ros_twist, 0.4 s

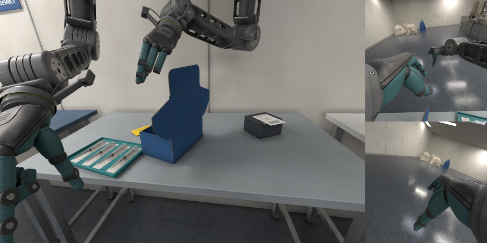R 480 -278 202, 32 24 -92, 94 -18 28, 72, tips 15 -12 123, 16 105 124, 6 43 74, -10 40 67. L 241 -146 318, 3 -48 -87, -98 14 -11, 21, tips 15 -22 124, 15 -72 125, 6 -44 74, -10 -40 67. Base. Camera 672 -141 366, -91 19 -37, 23 97 -6

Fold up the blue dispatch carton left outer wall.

right_twist: {linear: {x: 0.000, y: 0.000, z: 0.000}, angular: {x: 0.00, y: 0.00, z: 0.00}}
right_gripper: {position: 0.072}
right_thumb: {thumb_x: 0.000, thumb_y: 0.000, thumb_z: 0.000}
right_index: {index_x: 0.000, index_y: 0.000, index_z: 0.000}
right_middle: {middle_x: 0.000, middle_y: 0.000, middle_z: 0.000}
right_ring: {ring_x: 0.000, ring_y: 0.000, ring_z: 0.000}
left_twist: {linear: {x: -0.217, y: -0.045, z: -0.057}, angular: {x: 0.18, y: 0.04, z: -0.29}}
left_gripper: {position: 0.021}
left_thumb: {thumb_x: 0.000, thumb_y: 0.000, thumb_z: 0.000}
left_index: {index_x: 0.000, index_y: 0.000, index_z: 0.000}
left_middle: {middle_x: 0.000, middle_y: 0.000, middle_z: 0.000}
left_ring: {ring_x: 0.000, ring_y: 0.000, ring_z: 0.000}
cmd_vel: {linear: {x: 0.000, y: 0.000}, angular: {z: 0.000}}
